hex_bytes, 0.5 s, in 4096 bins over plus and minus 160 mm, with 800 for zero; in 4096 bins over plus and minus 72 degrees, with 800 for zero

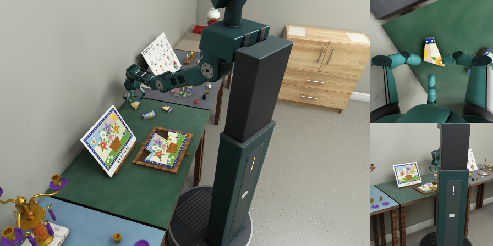R -305 903 1383, 0 100 0, 44 0 -90, 48, tips 0 -32 137, 28 16 137, -28 16 137. Base. Camera 952, 1 62 79, 100 -2 0

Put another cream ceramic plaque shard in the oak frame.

8008028D1800800800ACC800800800800800800800800800800800800
